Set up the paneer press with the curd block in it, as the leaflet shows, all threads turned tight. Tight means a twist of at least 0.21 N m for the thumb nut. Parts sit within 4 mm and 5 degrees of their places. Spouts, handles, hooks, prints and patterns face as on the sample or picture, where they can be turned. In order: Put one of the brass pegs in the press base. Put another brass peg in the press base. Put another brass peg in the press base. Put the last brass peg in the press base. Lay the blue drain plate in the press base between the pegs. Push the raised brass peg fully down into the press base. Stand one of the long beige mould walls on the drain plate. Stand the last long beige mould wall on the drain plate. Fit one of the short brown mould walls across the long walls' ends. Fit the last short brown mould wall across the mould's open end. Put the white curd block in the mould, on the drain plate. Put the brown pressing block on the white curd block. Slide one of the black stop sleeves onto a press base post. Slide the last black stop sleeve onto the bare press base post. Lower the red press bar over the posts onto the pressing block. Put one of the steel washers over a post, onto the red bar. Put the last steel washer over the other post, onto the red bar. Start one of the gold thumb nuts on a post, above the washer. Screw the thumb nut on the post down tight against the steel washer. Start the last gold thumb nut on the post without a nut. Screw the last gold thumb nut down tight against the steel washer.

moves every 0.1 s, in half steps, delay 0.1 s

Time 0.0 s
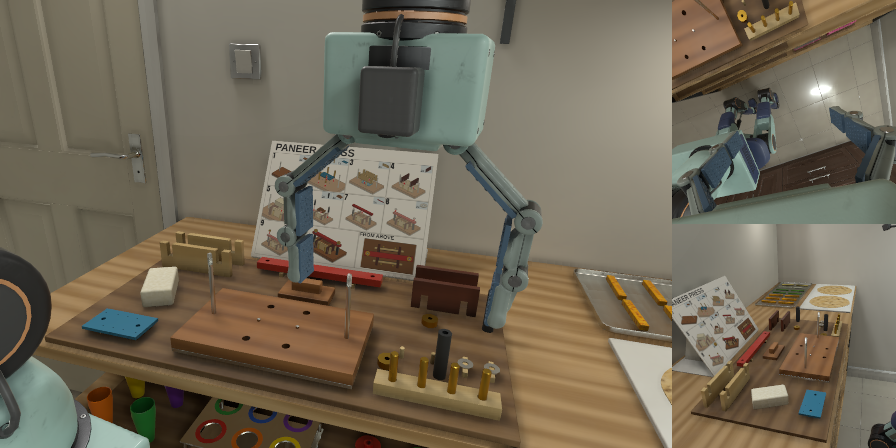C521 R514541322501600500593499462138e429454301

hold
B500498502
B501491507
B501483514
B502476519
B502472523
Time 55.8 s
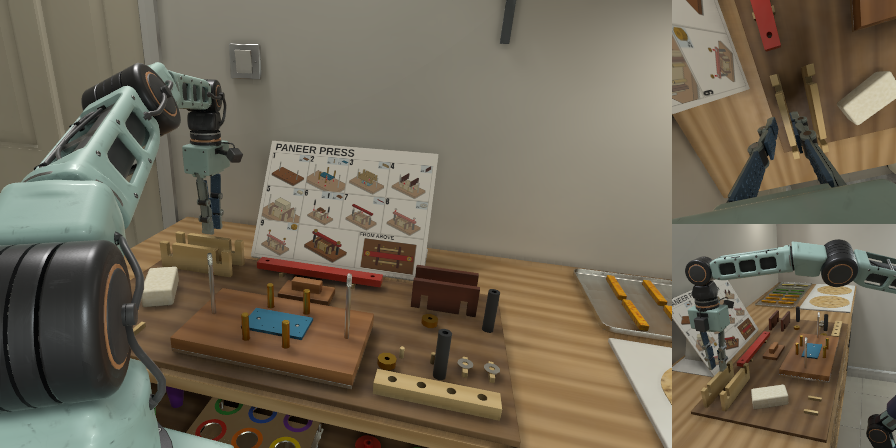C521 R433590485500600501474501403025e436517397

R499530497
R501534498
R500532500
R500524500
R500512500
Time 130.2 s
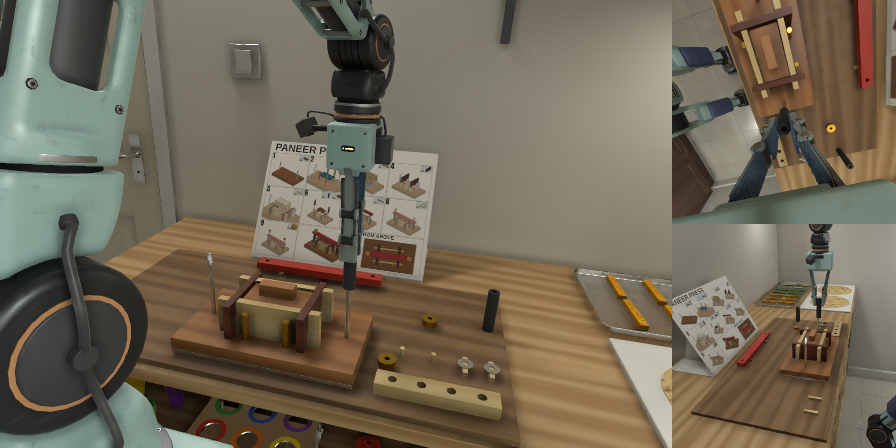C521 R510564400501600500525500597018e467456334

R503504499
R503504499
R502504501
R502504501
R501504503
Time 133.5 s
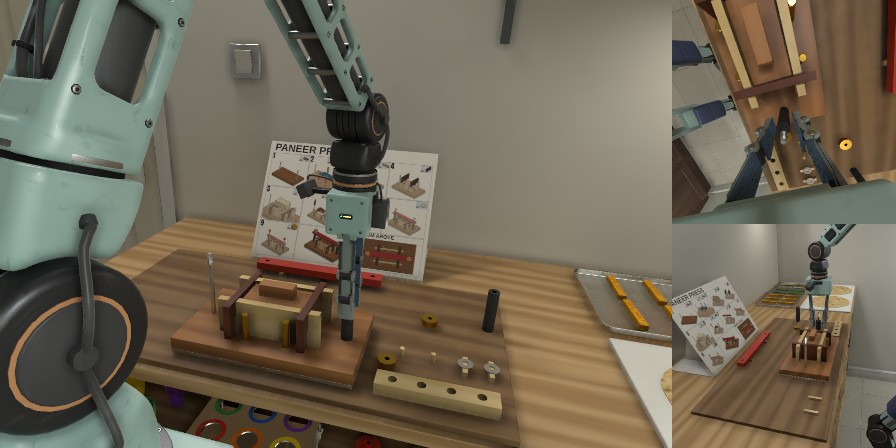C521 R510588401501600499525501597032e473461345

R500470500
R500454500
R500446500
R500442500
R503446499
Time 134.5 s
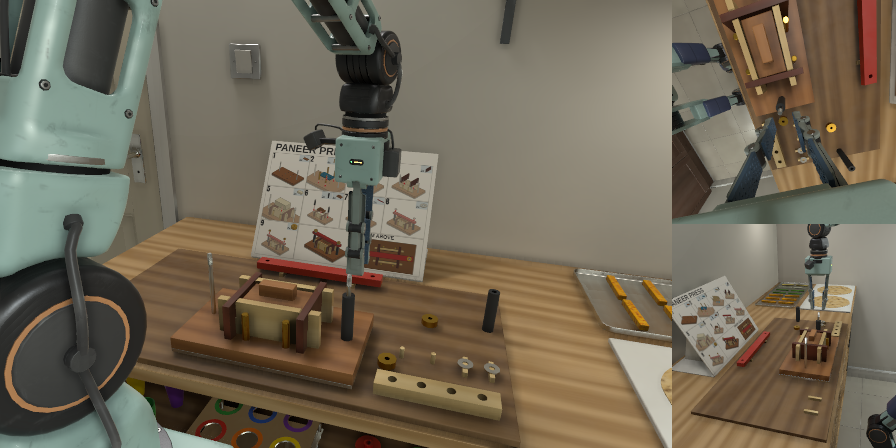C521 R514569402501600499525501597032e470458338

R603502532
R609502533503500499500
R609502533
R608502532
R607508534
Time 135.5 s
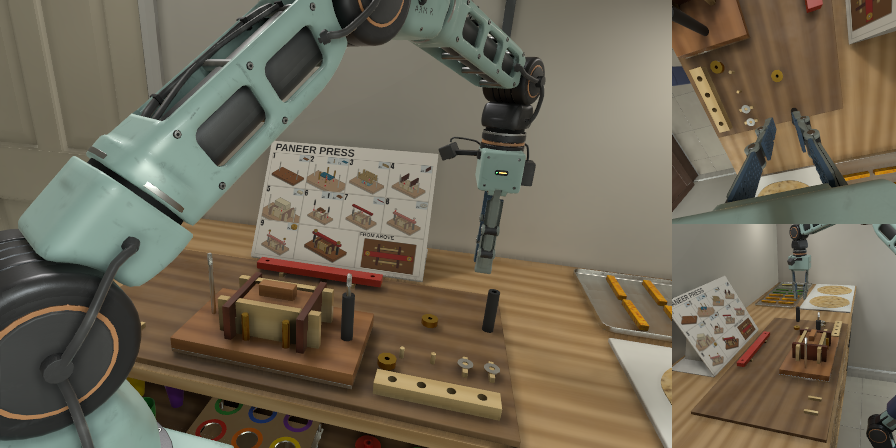C521 R569577417500600499525501597032e505488361

R525530509
R511512506
hold
R499500502
hold
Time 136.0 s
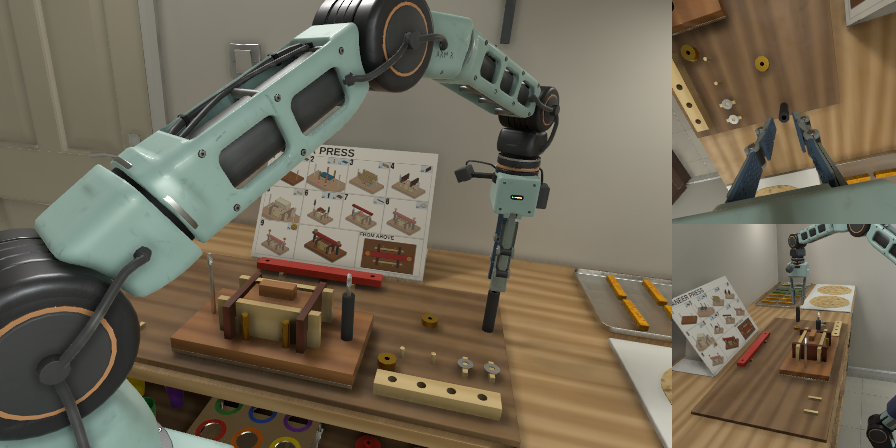C521 R575584420501600500525500597032e510496363

hold
hold
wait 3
R500512500
R498524499
R498536499
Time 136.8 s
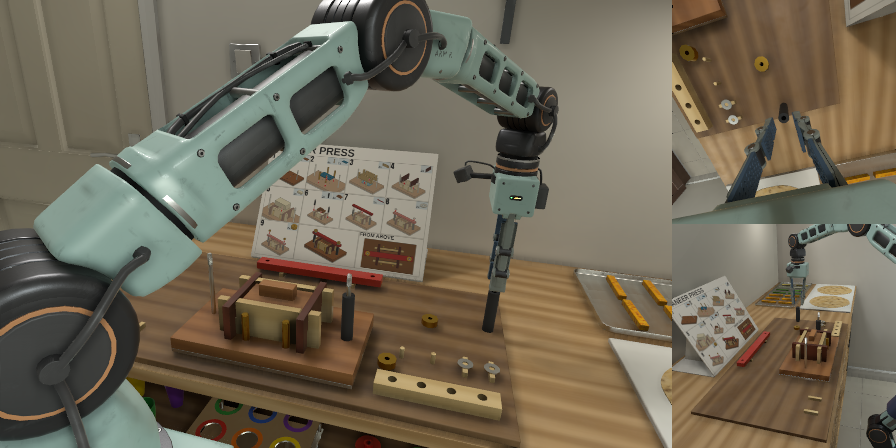C521 R575585420501600500525499597032e510496363

R500540500
R500536500
R500526500
R500514500
hold
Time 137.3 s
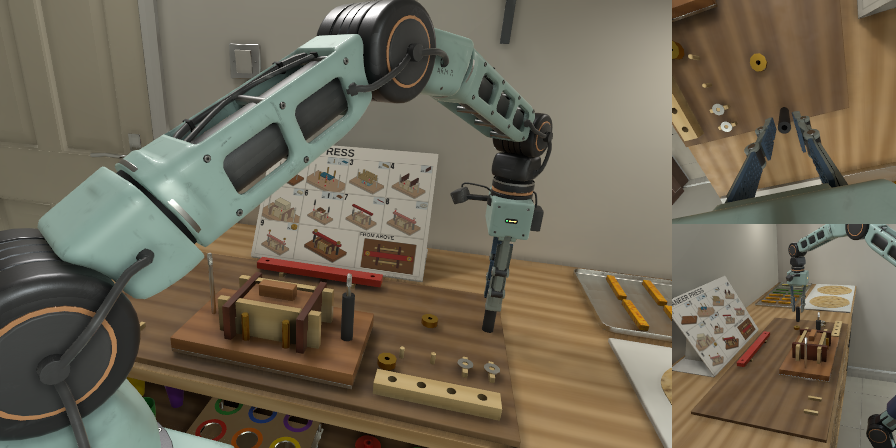C521 R575595420501600500525499597032e511499364

hold
R500500500500500500468
R500500500
hold
hold
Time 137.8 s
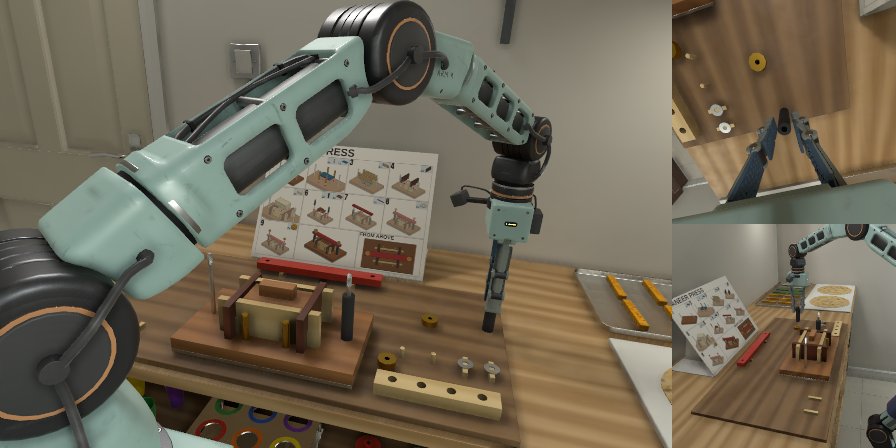C521 R575595420501600500525499597023e511499364

hold
hold
hold
hold
R498488499
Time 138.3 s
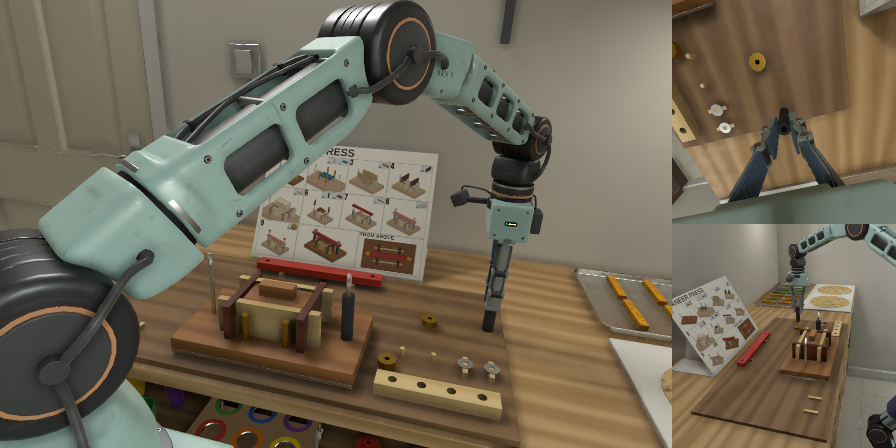C521 R575595420501600500525499597018e511499364

R494476499
R476458499
R457444500
R442426499
R434416497e445436484
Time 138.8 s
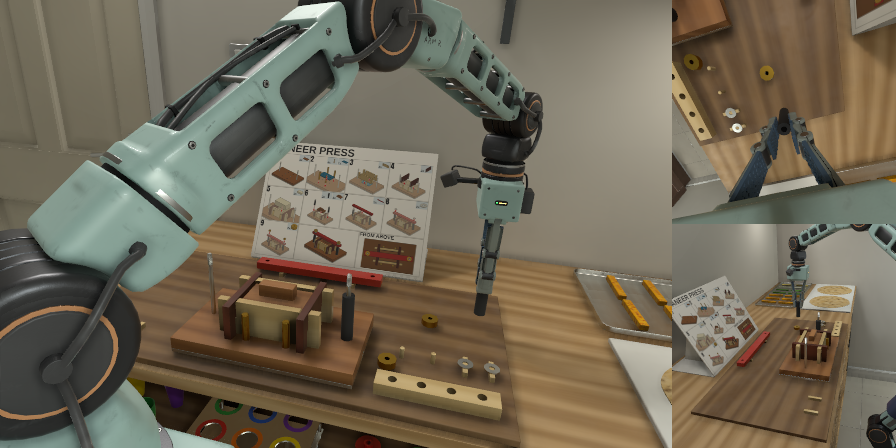C521 R568585420502600501525499597018e507491362

R429412497
R427412498
R427416498
R420422496
R409440497
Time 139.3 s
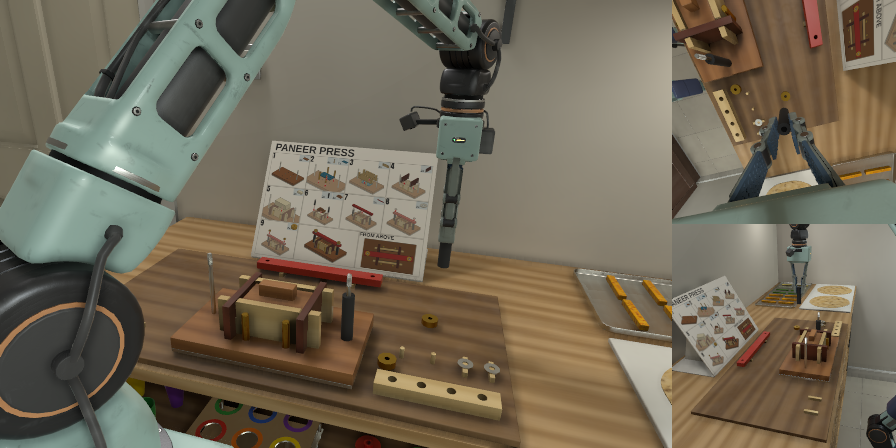C521 R548561419502600501525499597018e491474356

R398458496
R391480497
R388494498
R388500498
R386500497
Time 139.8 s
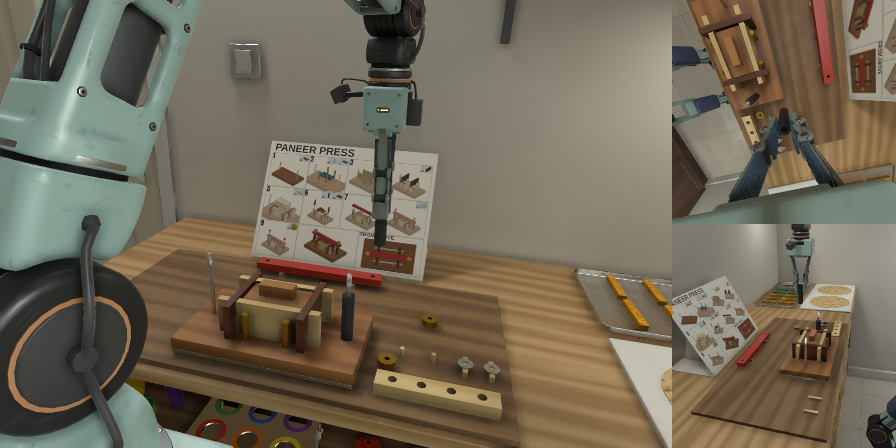C521 R519554418502600501525499597018e475462346

R386500497499500502500
R387500495
R389500496
R388498498499500502500
R386498497
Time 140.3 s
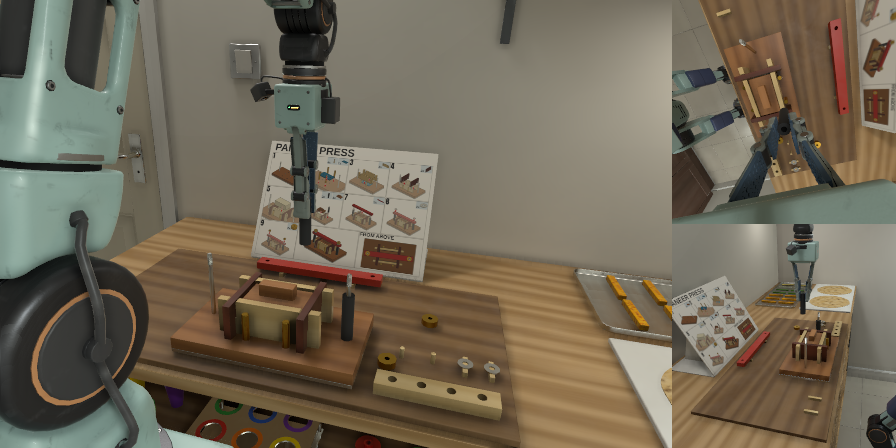C521 R488554417502600501526499597018e463457338

R389500496
R391500497
R394502496
R413504497499500502500
R437508499
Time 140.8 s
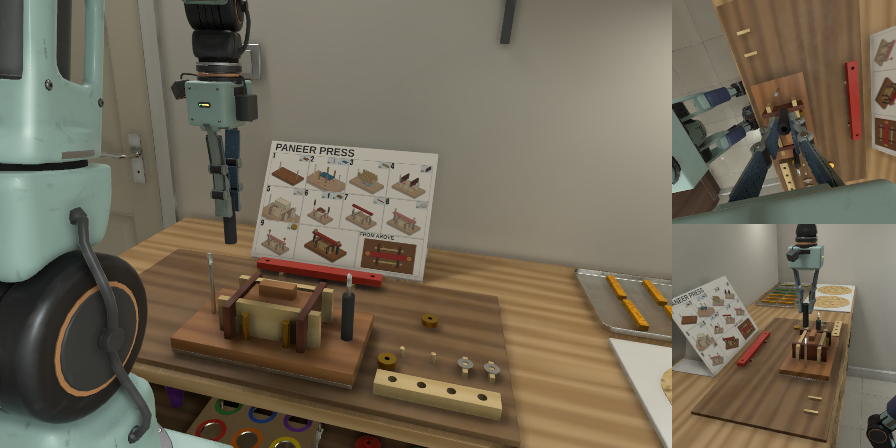C521 R458554416501600500525499597018e456455333

R468512501
R488514501
hold
R500502500
hold
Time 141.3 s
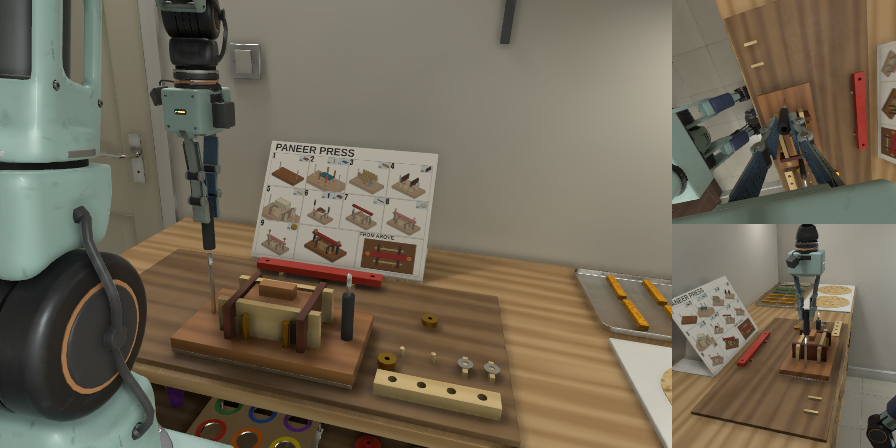C521 R452556416500600500525500597018e454455334

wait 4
R500502500
R499506502
R499510502501500498500
R500512500
R500512500
R500510500
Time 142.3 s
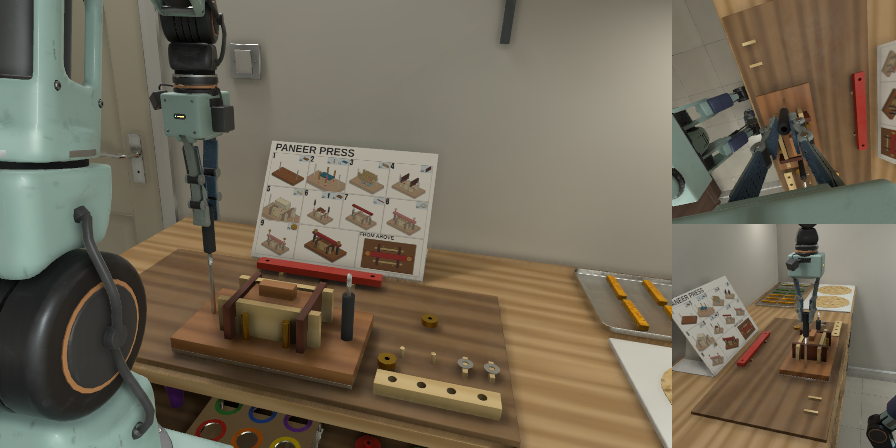C521 R452558416501600501526499597018e454456335

R500510500
R502512501
R502510501
R501510498
R501510498
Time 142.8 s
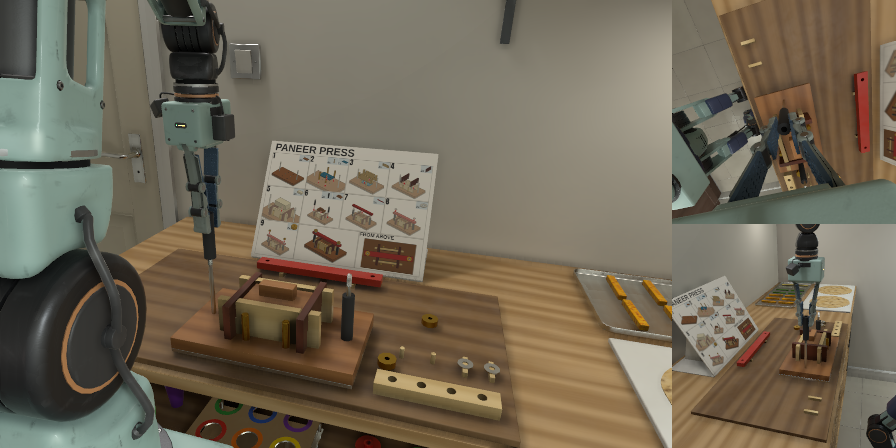C521 R452561417501600500525499597018e455456336

R502510501
R502512501
R500512500
R501510498
hold
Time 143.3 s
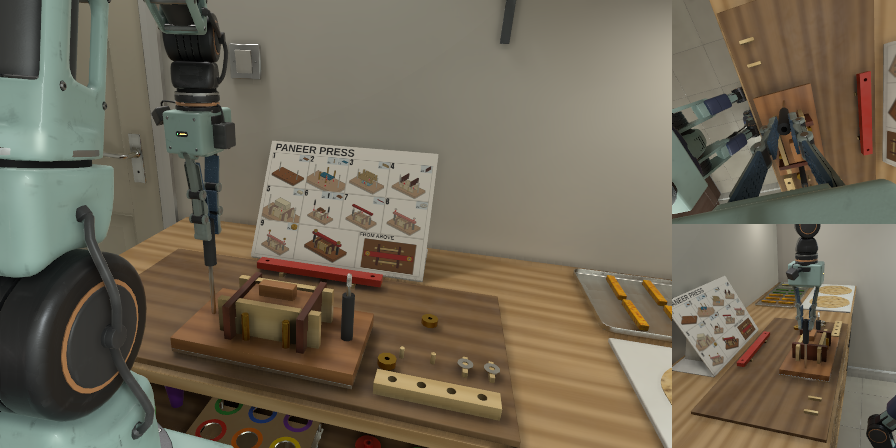C521 R452564417501600500525499597018e455456337

R500500500
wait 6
R500502500
hold
R500504500
hold
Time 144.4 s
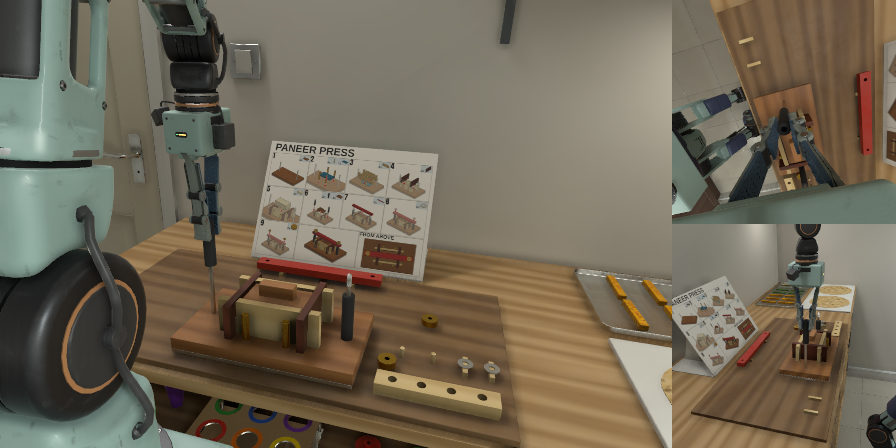C521 R452564417501600501525499597018e455456337

R499504497
R501504498
hold
R503502499
hold
R504504502
hold
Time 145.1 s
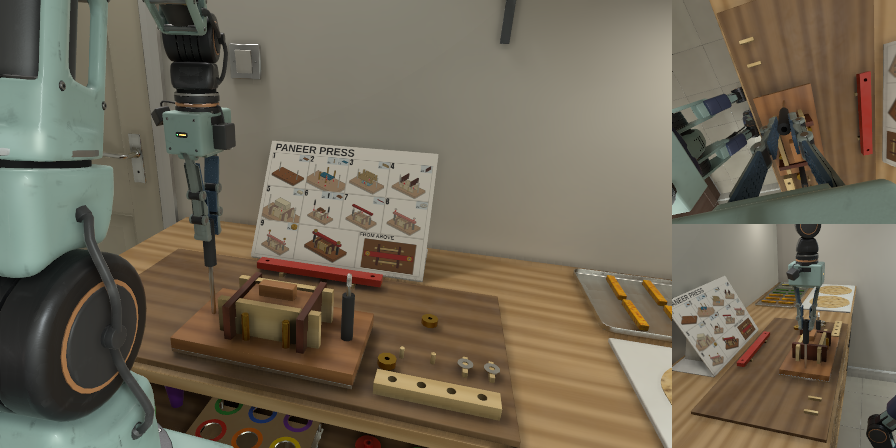C521 R452564416501600501525499597018e455456337

R501504503
hold
R499502502
R498502499
hold
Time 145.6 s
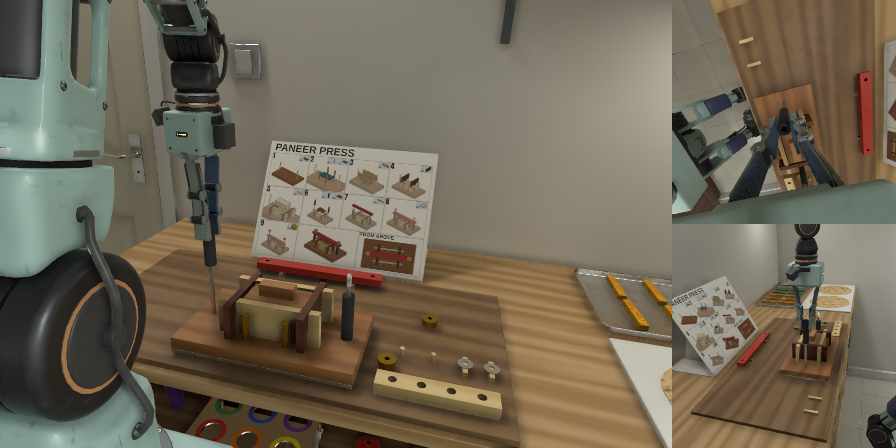C521 R452564417501600500525499597018e455456337

R501504498
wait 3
R500504500
R500502500
hold
hold
R501504498
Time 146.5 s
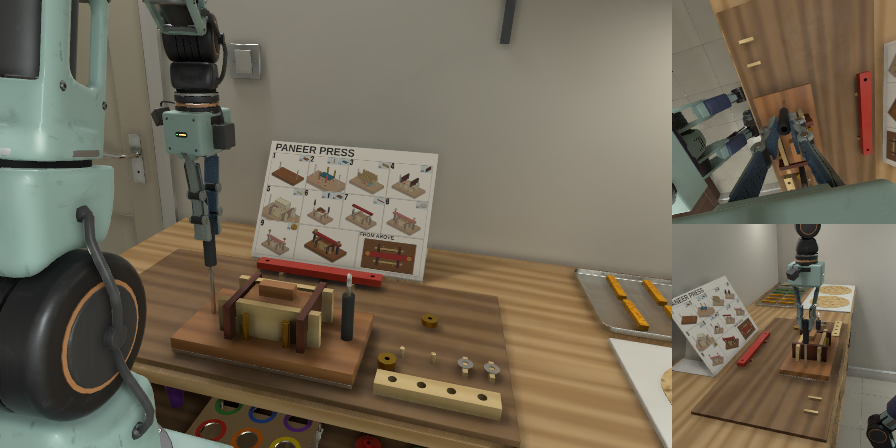C521 R452564417501600501525499597018e455456337

hold
hold
R503502499
hold
hold
R502504501
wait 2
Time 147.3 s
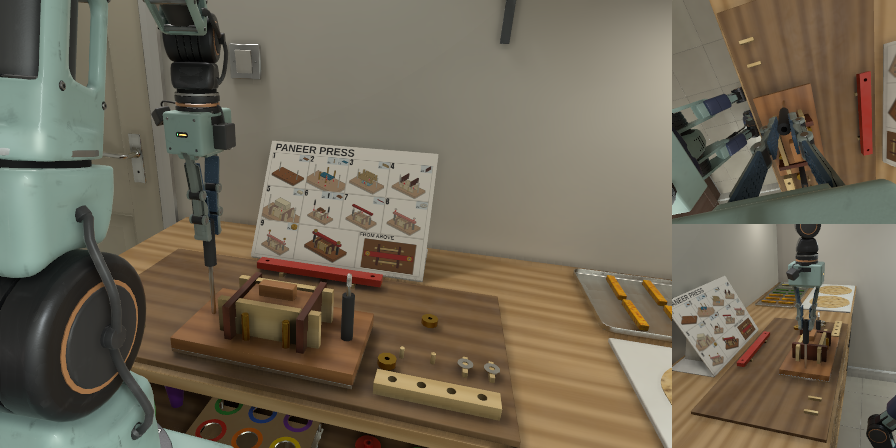C521 R452564417501600501525499597018e455456337

R500502500
hold
hold
hold
hold
R500504500
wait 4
R499502502
R497502501
R498504499
R499502497
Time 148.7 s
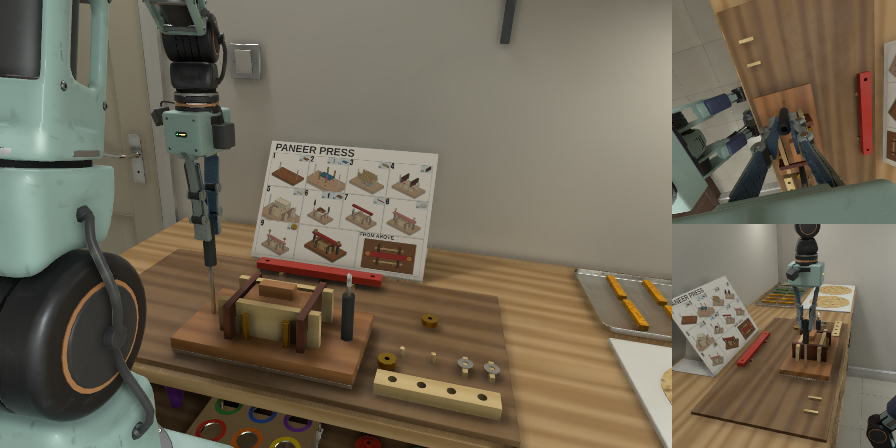C521 R452564417501600500525499597018e455456337

R500502496
R504504497
hold
R504502500
R504502502
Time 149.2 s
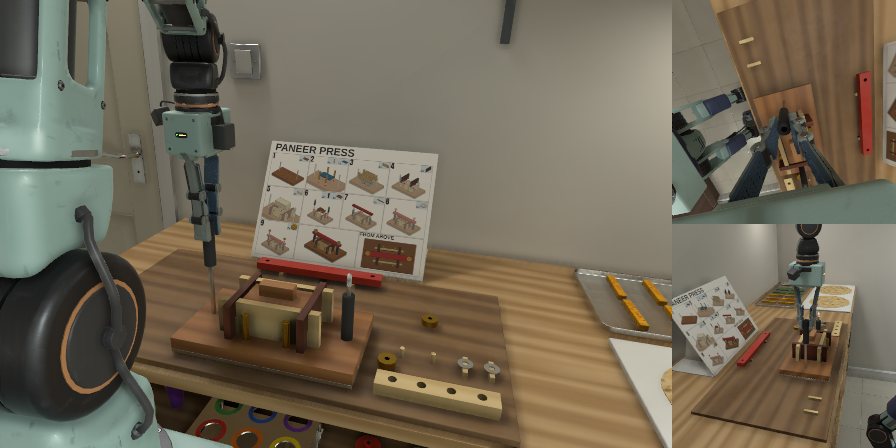C521 R452564416501600501525499597018e455456336

R503502504
R501502503
R499502502
R497502501
hold
